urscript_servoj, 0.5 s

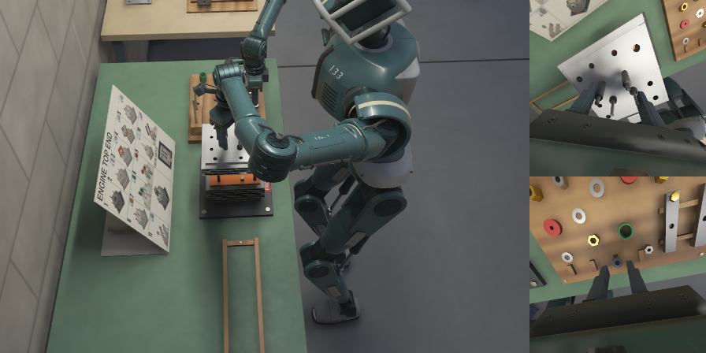R joints 79 70 -109 129 68 -71 64, 312 -271 48, 0 0 -100, 0 -100 0, 32. L joints 114 32 -103 112 -71 82 36, 388 90 256, 0 0 -100, -66 -75 0, 67. Torso joints 438. Base. Camera 367 1119 1382, -4 -62 -79, -100 6 1
servoj([1.3832, 1.2209, -1.8997, 2.2552, 1.1841, -1.2324, 1.1085]) # right
rq_move(182) # right
servoj([1.9857, 0.5545, -1.8053, 1.9627, -1.2463, 1.4368, 0.6285]) # left
rq_move(100) # left
set_torso([0.438])
set_base([0.000, 0.000, 0.0000])

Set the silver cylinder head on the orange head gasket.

servoj([1.3821, 1.2232, -1.9005, 2.2578, 1.1809, -1.2306, 1.1097]) # right
servoj([1.9784, 0.4360, -1.7937, 1.9001, -1.2319, 1.4157, 0.6791]) # left
rq_move(123) # left
set_base([0.000, 0.000, 0.0001])
